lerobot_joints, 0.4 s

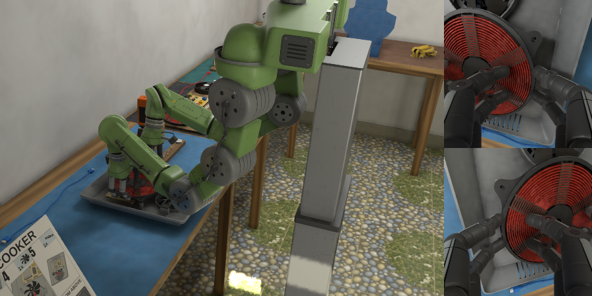R joints 2 -11 50 69 148 133 44, 490 -141 62, 3 29 -96, 1 96 29, 27, tips 19 -25 148, 18 18 146, -18 17 146, -18 -25 148. L joints -18 8 18 87 146 134 62, 492 -3 62, 2 -27 -96, 2 96 -27, 28, tips 19 26 148, 18 -19 146, -18 -19 146, -18 26 148. Torso joints 737. Base. Camera -193 1188 925, 27 -85 -46, -94 -33 6
{"right_j1.pos": 2.3, "right_j2.pos": -11.3, "right_j3.pos": 49.8, "right_j4.pos": 68.5, "right_j5.pos": 148.5, "right_j6.pos": 133.2, "right_j7.pos": 44.1, "right_grip.pos": 21, "right_thumb_x.pos": 19.0, "right_thumb_y.pos": -24.9, "right_thumb_z.pos": 147.6, "right_index_x.pos": 18.4, "right_index_y.pos": 17.7, "right_index_z.pos": 145.8, "right_middle_x.pos": -18.4, "right_middle_y.pos": 17.5, "right_middle_z.pos": 146.2, "right_ring_x.pos": -18.4, "right_ring_y.pos": -25.3, "right_ring_z.pos": 147.6, "left_j1.pos": -18.0, "left_j2.pos": 8.4, "left_j3.pos": 17.5, "left_j4.pos": 86.7, "left_j5.pos": 145.6, "left_j6.pos": 134.1, "left_j7.pos": 62.5, "left_grip.pos": 22, "left_thumb_x.pos": 18.7, "left_thumb_y.pos": 25.5, "left_thumb_z.pos": 147.7, "left_index_x.pos": 18.4, "left_index_y.pos": -18.7, "left_index_z.pos": 146.5, "left_middle_x.pos": -18.4, "left_middle_y.pos": -18.7, "left_middle_z.pos": 146.2, "left_ring_x.pos": -18.4, "left_ring_y.pos": 25.7, "left_ring_z.pos": 147.8, "t1.pos": 736.6, "forward.pos": 0.0, "left.pos": 0.0, "turn_left.pos": 0.0}

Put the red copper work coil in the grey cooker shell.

{"right_j1.pos": 3.2, "right_j2.pos": -11.5, "right_j3.pos": 49.8, "right_j4.pos": 68.5, "right_j5.pos": 148.8, "right_j6.pos": 133.5, "right_j7.pos": 43.1, "right_grip.pos": 16, "right_thumb_x.pos": 18.9, "right_thumb_y.pos": -19.0, "right_thumb_z.pos": 146.2, "right_index_x.pos": 18.4, "right_index_y.pos": 17.0, "right_index_z.pos": 145.8, "right_middle_x.pos": -18.4, "right_middle_y.pos": 17.6, "right_middle_z.pos": 146.2, "right_ring_x.pos": -18.4, "right_ring_y.pos": -19.7, "right_ring_z.pos": 146.5, "left_j1.pos": -17.0, "left_j2.pos": 7.9, "left_j3.pos": 17.7, "left_j4.pos": 86.9, "left_j5.pos": 146.1, "left_j6.pos": 134.4, "left_j7.pos": 61.6, "left_grip.pos": 18, "left_thumb_x.pos": 18.6, "left_thumb_y.pos": 19.6, "left_thumb_z.pos": 145.8, "left_index_x.pos": 18.4, "left_index_y.pos": -18.8, "left_index_z.pos": 146.4, "left_middle_x.pos": -18.4, "left_middle_y.pos": -18.1, "left_middle_z.pos": 146.2, "left_ring_x.pos": -18.4, "left_ring_y.pos": 19.4, "left_ring_z.pos": 146.5, "t1.pos": 736.6, "forward.pos": 0.0, "left.pos": 0.0, "turn_left.pos": 0.0}
